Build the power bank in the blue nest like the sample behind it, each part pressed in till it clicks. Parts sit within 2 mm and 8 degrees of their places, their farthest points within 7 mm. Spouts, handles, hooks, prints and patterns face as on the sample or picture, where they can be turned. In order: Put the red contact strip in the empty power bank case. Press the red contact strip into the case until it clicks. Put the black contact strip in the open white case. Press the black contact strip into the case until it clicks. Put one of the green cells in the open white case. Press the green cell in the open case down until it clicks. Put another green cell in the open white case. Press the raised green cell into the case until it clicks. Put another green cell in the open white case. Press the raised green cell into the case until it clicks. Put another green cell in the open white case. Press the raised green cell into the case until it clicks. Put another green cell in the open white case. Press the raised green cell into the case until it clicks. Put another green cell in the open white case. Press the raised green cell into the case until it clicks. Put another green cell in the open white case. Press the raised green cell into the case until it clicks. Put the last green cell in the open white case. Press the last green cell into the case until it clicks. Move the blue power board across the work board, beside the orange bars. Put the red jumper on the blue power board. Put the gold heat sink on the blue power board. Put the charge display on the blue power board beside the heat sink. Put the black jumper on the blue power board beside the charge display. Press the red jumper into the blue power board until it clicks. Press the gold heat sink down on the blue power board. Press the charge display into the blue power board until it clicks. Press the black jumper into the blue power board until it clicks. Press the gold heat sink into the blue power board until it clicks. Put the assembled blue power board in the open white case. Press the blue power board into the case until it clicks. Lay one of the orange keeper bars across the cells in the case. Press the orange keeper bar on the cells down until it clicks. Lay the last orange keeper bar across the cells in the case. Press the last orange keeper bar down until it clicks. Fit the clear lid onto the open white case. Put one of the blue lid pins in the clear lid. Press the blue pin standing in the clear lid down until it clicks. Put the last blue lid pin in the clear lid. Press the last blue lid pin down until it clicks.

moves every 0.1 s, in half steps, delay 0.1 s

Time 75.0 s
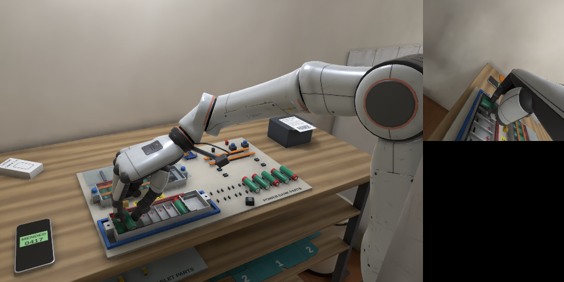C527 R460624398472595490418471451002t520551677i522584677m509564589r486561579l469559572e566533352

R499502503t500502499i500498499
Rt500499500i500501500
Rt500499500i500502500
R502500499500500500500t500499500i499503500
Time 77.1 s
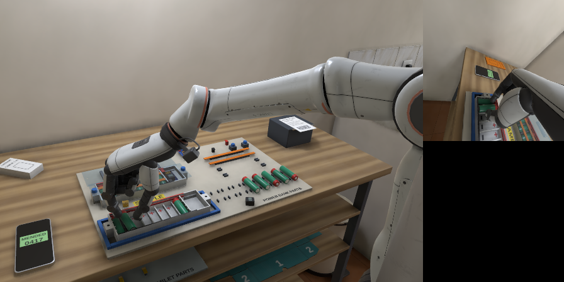C527 R460621398490599493401491507009t520545677i522588678m509562599r486558589l470555580e575531341

R498494501497544491500r500500503l501500503
R500496500498542494500m499500503r500499502
R502498499498542494500m499500503
R502496499498542494500m500500503l500500501
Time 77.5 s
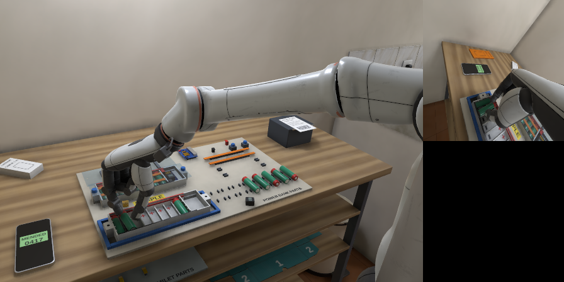C527 R459621399494599492408498539009t521545677i522588678m509562602r486557593l470556584e578531339

R500496500496542495500m500500503
R501498502497542497500
R503500501499544498500
R504500499499544498500
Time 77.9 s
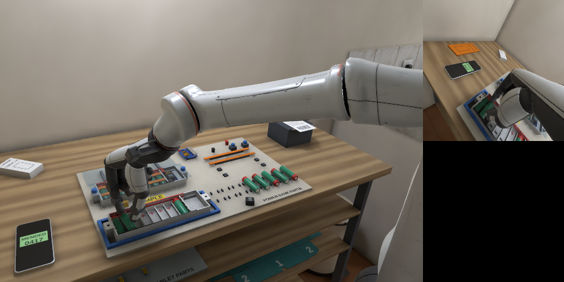C527 R459620399494599490423502564009t521545677i522588678m509561605r486557593l470556585e579531338

R504500499499546498500
R503500501501540497500m499500500
R503502501501524497500
R503508501
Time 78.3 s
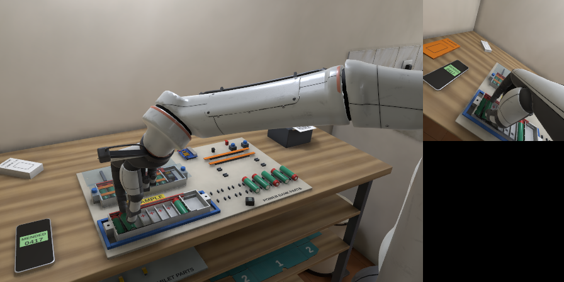C527 R459621399492599492450503586009t521545677i522588678m508561605r486557593l470556585e578531339

R502514499i500501500
R502520499
R502526499
R503532497i500502500
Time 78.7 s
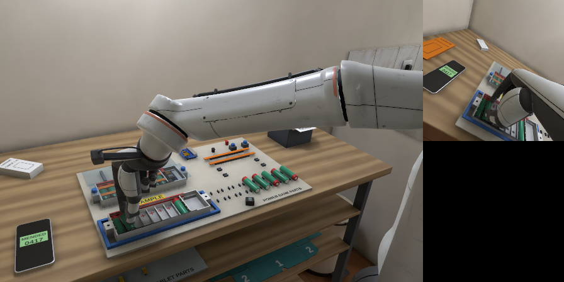C527 R459622399492599493451502587009t521544677i522587678m508561605r486557593l470556585e577531339

R503534497m499500500
R503534497
R501536497i501503501m499500500
Rt500501500m499500500
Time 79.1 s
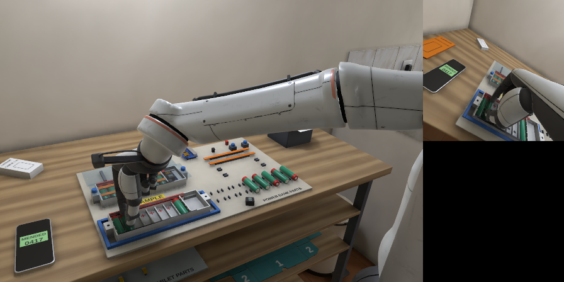C527 R459623399492599493451502587009t521544677i523587677m508562606r486557593l470556585e577531339

R504536499t501505499i501500500m500500499l501500499
Rt501509498i501495499m500500495r500501497l501500496
R504530499t502513496i501491497r500500496
R504512499t502516496i501488497m501500495r500500496l501501496
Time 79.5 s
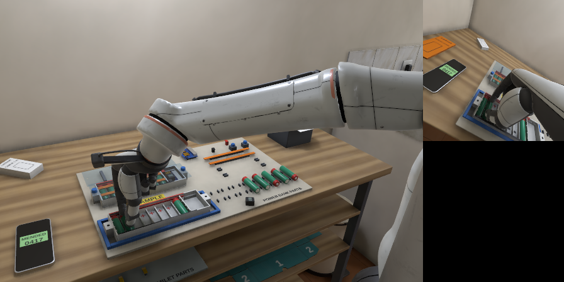C527 R459623399492599493451502587003t522550675i524585677m507562602r486557591l470556581e577531339

R510494498499502498500t501514496i501486496m501500496r500500496l501501496
R526486508499512498500t501512496i502486495m501500496r500500496
R542486521499522498500t501510496i501490496m501500496r500501496l500501497
R558492532499532498500t498487504i497511504m500499508r500499505l500499503
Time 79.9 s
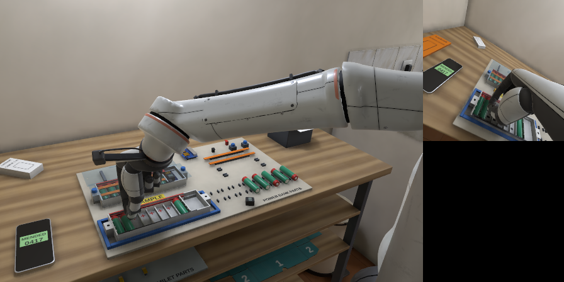C527 R464622401492599493459503591000t523560672i525576674m509562597r486557586l470557577e579531338

R574494539499542496500r500499505l500499504
R581492543501548496500m500500507
R585494546501550496500t500496501r499500503l500500502
R585494546500548494500l500500503
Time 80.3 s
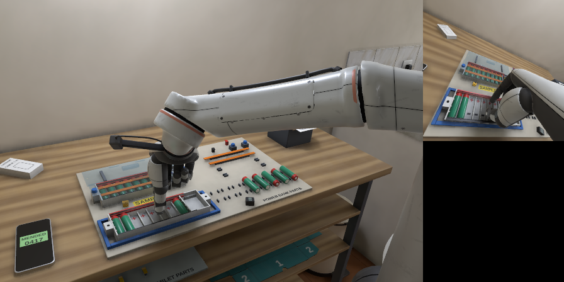C527 R478620409491600495487504599006t521547676i522587678m509561605r486556591l470556581e583531336

R558496532500532494500r500501502
R521498511501512496500r500501501l500500502
hold
hold
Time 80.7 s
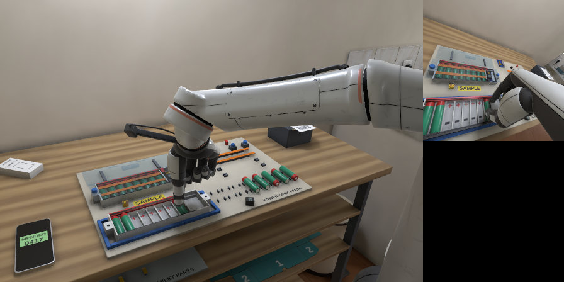C527 R488620415493600496507504600006t521546677i522587678m509561605r486557594l469556584e584531335

R551496528499528498500
R597494556499556496500
R604496558497560497500
R592498550498554494500
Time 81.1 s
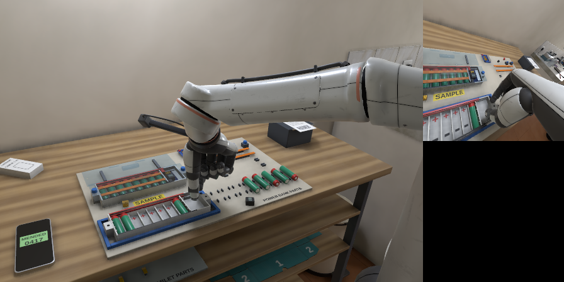C527 R501619422493600497532505594007t521546677i522587678m509562605r486557594l469556584e584531335

R587498547498552494500
R585500548498552494500
R585502548498550494500
R585504546496548495500
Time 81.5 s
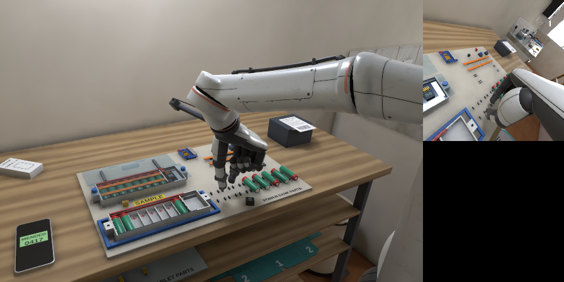C527 R519619433494600497566506575007t521546677i522587678m509562605r486557594l469556584e580531337

R574506541497544497500
R561510533499536496500
R540512522499522496500
R523514511499512496500
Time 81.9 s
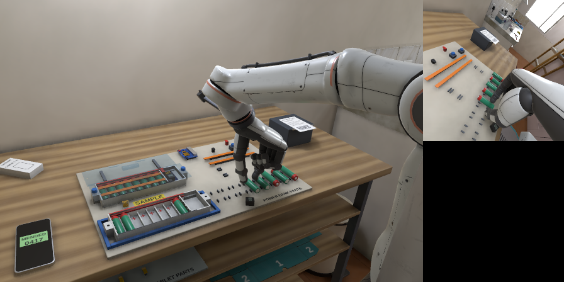C527 R534621441494600497585507552007t521546677i522587678m509562605r486557594l469556584e575531342

R510508505501506497500
hold
R502498499
hold
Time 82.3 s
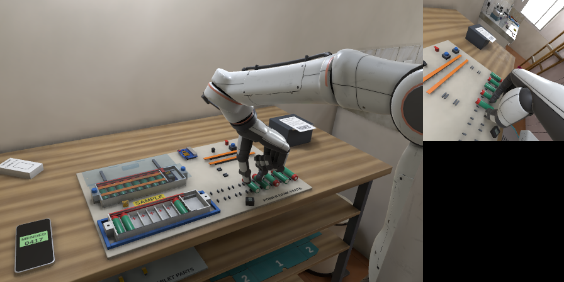C527 R536622442495600497587506549007t521546677i522587678m509562605r486557594l469556584e574531344

hold
R499502504
R495506508500498500500
R493506511
R495508508
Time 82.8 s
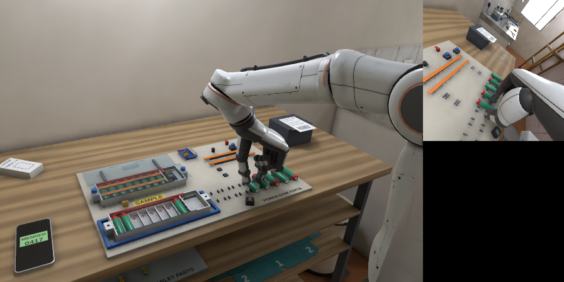C527 R535623443496600497587505549007t521546677i522587678m509562605r486557594l469556584e573531345

R499516504
R501524502
R502520499
R501512497
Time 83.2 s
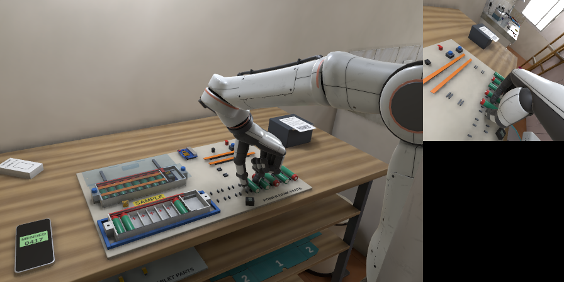C527 R534627444496600497587505550006t521546677i522585678m509562605r486557594l469556584e572531347

hold
R502504499500500500500
Rt500503500
Rt500505500
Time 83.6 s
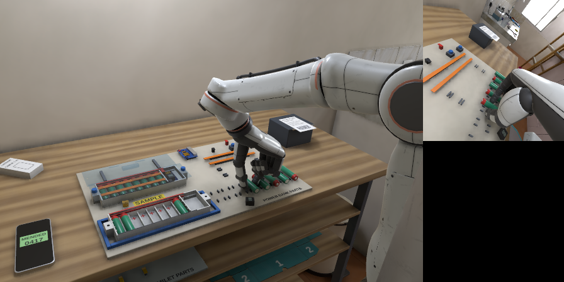C527 R534628444496600497587505550005t521546677i522584678m509562605r486557594l469556584e572531347

Rt500505500i500502500
Rt500501500i500501500
Rt500504498i500497499m500500499r500500499l501500499
Rt501507497i501493498m500500495r500500496l501500496
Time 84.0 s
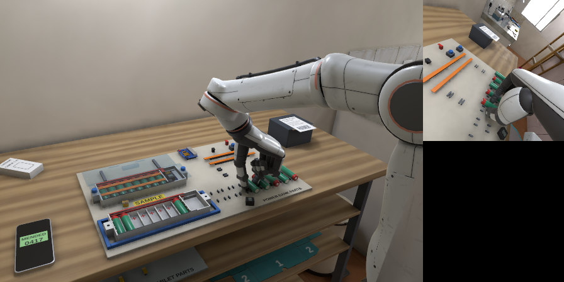C527 R534628444496600497587505549003t521549677i522584677m509562606r486557594l469556584e572531347

Rt501510497i501492498
R502504499m500500495r500500496l501501496
Rm500500495r500500496l501501496
Rr500501496
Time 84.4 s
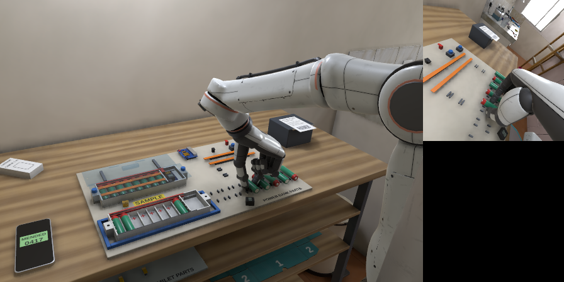C527 R534628444496600497587505549001t521550676i522583677m509562600r486557589l470557579e572531347

Rm500500496r500501496l500501497
Rm500500496r500501496l500501497
R502498499
R502492499m500500496r499501497l500501497
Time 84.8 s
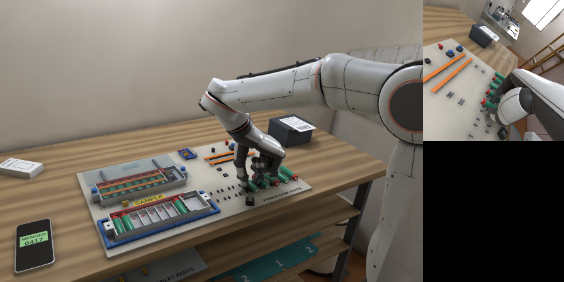C527 R534628444496600497587505549002t521550676i522583677m509562594r486558583l470558575e572531347

R502484499
R502476499t501508498m500501496r500502498l500501498
R502472499
R499472496m500501498r500502499
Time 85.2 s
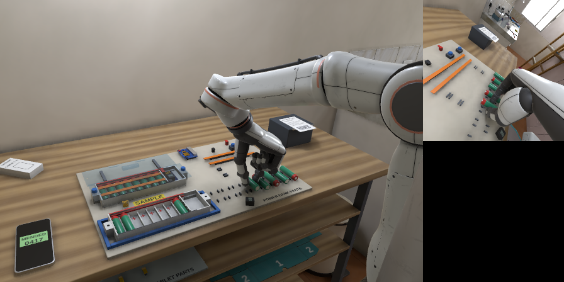C527 R534624444496600497587505550002t521550676i522584677m510563590r486559581l469559573e572531346

R483480487503500497500
R461488476507500495500t501509498i502492498r499502499
R438490459510500492500
R424490449511502490500
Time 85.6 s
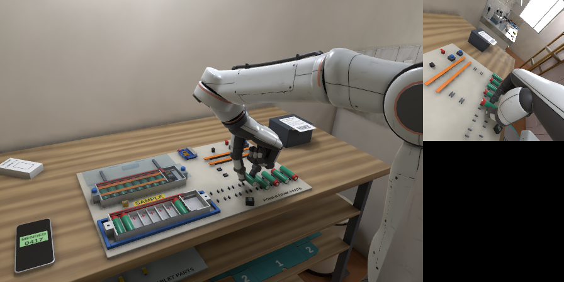C527 R530621441498600500587502550002t521550676i523584678m510564589r486561580l469559572e572531345

R413492442511502490500
R409494442511502490500
R406494440511500490500
R406496440511500490500
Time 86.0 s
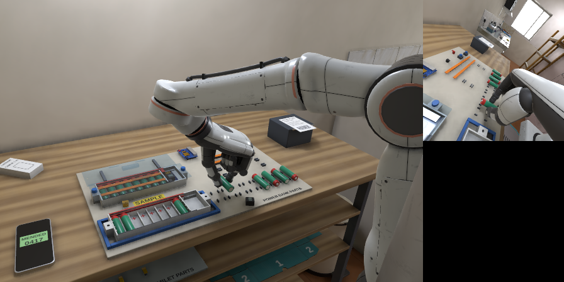C527 R512618430506599510587490548002t521551677i523584678m510564589r486561580l469559572e565532348

R408498440511502490500
R411500441511502490500
R422502448509500490500
R436504459508500493500
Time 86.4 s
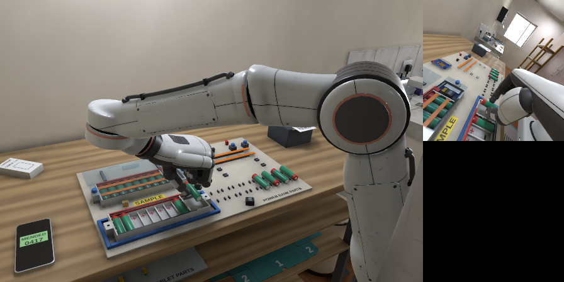C527 R492617418516597520586477545002t521551677i523584678m510564589r486561580l469559572e549536349

R458508473505500496500
R478510487502500499500
R492506496
hold
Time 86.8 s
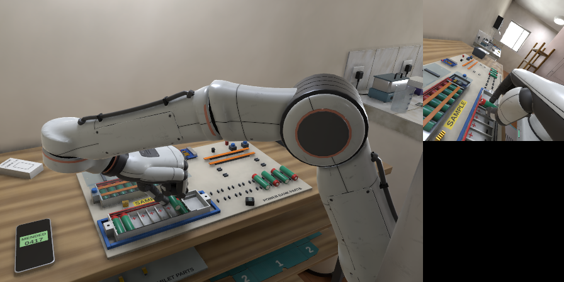C527 R482619411520595525585470544002t521551677i523584678m510564589r486561580l469559572e539541349

hold
hold
R504506499
R504512499498502501500
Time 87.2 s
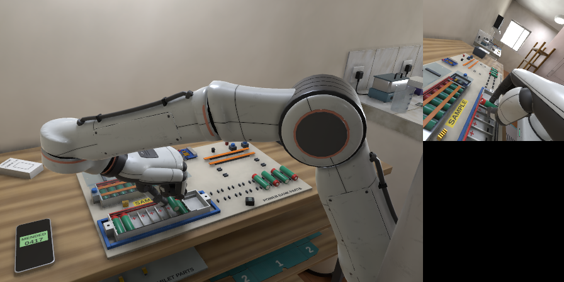C527 R481619411520595524585471544002t521551677i523584678m510564589r486561580l469559572e539541349

R504514499
R504510499
R505506496
R505504496
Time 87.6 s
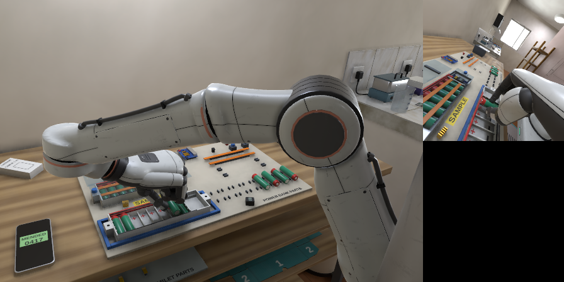C527 R482622411520595523585471543002t521551677i523584678m510564589r486561580l469559572e539541350

R502504499495500498500
R499506503487500494500
R498506505485500493500
R499506504489500493500t502507498i500493498
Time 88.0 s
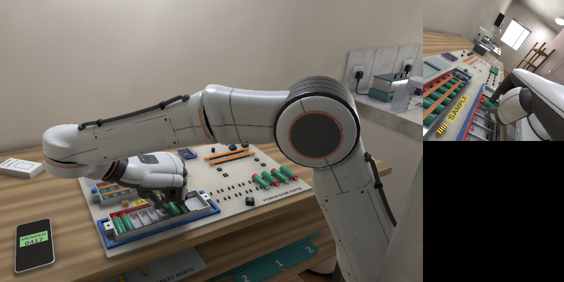C527 R482624410522596519585472545002t521551677i523584678m510564589r486561580l469559572e537542350

R501504502494500496500t501502499i500498499
Rt500499500i500501500
R503500501i500502500
Rt500499500i500503500
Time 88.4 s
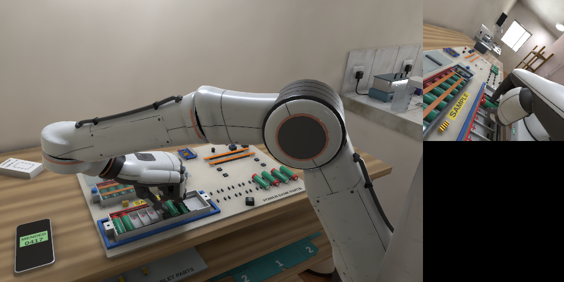C527 R482625411525596514584471546004t522549677i523584678m510564589r486561580l469559572e535543352

Rt500498500
Ri500504501
hold
Ri500504501
